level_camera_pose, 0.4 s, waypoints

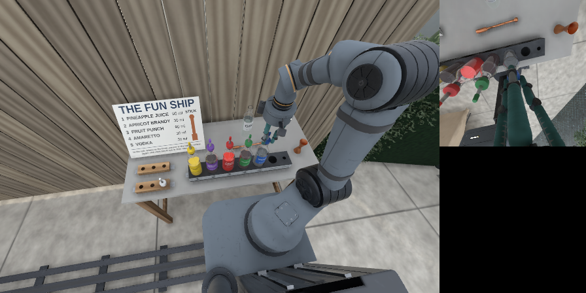R 204 588 420, 0 100 0, 78 0 62, 30. Camera 841, 0 84 54, 100 0 0
R551647355500600500578500562030

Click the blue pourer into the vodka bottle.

R551647355500600500578500562018
